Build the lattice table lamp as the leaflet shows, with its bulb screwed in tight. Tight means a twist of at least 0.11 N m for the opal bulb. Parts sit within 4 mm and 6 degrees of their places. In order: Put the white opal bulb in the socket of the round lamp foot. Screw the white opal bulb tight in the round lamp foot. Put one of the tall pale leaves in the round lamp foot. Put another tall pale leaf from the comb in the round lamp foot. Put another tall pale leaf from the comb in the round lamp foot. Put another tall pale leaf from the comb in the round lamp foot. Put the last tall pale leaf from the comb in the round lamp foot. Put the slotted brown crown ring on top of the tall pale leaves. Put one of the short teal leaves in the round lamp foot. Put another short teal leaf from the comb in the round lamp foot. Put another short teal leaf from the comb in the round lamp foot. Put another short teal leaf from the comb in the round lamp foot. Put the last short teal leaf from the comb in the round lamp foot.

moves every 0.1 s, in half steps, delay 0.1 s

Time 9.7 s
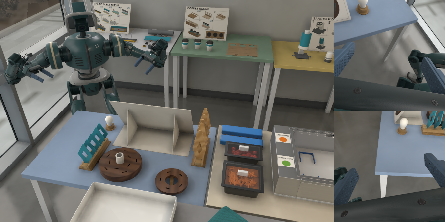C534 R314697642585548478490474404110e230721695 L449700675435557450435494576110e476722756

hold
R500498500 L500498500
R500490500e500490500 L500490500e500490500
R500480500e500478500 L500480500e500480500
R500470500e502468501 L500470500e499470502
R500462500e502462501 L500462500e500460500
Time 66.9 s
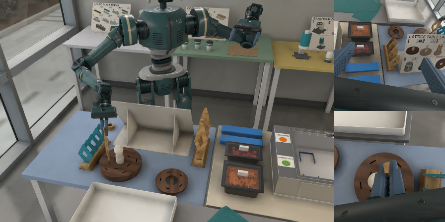C534 R422706515505576435400500492004e377666613 L586628601459550424412500547110e616659690

hold
hold
R500504500501502498500
R500508500
R500510500
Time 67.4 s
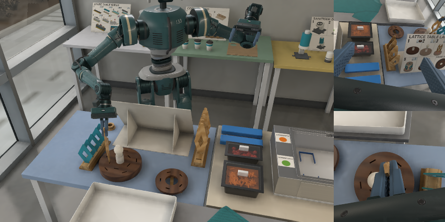C534 R422706515505576436400501493004e377666613 L586628601459550424412500547110e616659690

R500512500
R500512500
R500512500
R500512500
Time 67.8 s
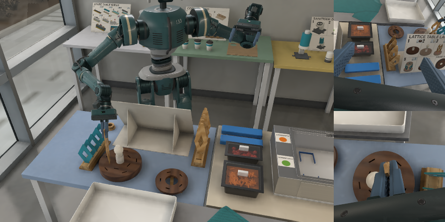C534 R421709515505576436400501493004e378667614 L586628601459550424412500547110e616659690

R500512500
R500512500
R500512500
R500512500
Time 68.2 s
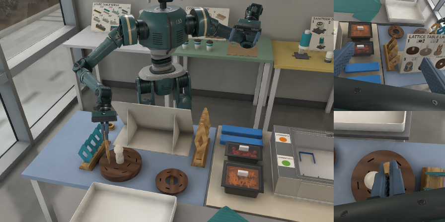C534 R421711515505576436400501493004e378668614 L586628601459550424412500547110e616659690

R500512500
R499512502
R500510503
R500506500
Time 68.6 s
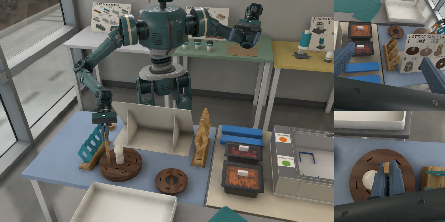C534 R421714515505576436400501493004e379669614 L586628601459550424412500547110e616659690

hold
hold
hold
R500500500
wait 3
R500502500500500500517
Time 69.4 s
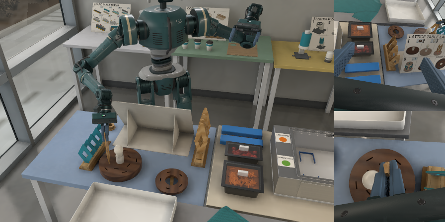C534 R421714515505576436400501493004e379669614 L586628601459550424412500547110e616659690

hold
hold
hold
R500490500
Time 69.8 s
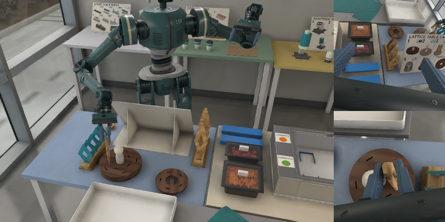C534 R421714515505576436400501493021e379669614 L586628601459550424412500547110e616659690

R501468506
R500448510
R501442513502500501500
R511446515503496500500
